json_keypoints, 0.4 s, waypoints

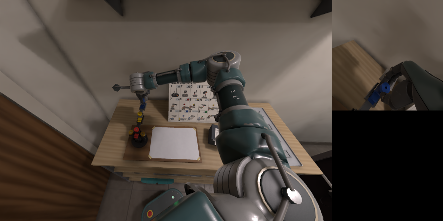R 619 -150 210, 0 0 -100, 93 -37 0, 19, tips 15 30 124, 24 63 125, 7 63 126, -10 42 56, -22 42 51. Base. Head -29 50. Camera 121 -41 690, 56 -31 -77, -49 -87 0
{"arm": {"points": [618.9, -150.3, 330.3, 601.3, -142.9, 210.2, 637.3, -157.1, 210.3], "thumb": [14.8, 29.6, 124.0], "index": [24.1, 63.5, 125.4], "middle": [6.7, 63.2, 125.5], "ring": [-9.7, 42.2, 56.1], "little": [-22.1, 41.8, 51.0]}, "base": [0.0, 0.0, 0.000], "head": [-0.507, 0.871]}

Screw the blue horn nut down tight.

{"arm": {"points": [620.1, -149.2, 330.5, 616.4, -137.7, 210.5, 624.1, -160.7, 210.5], "thumb": [17.7, 43.2, 120.0], "index": [22.7, 55.5, 123.2], "middle": [6.3, 56.3, 123.1], "ring": [-10.7, 43.2, 56.1], "little": [-21.8, 41.9, 50.9]}, "base": [0.0, 0.1, 0.000], "head": [-0.506, 0.872]}
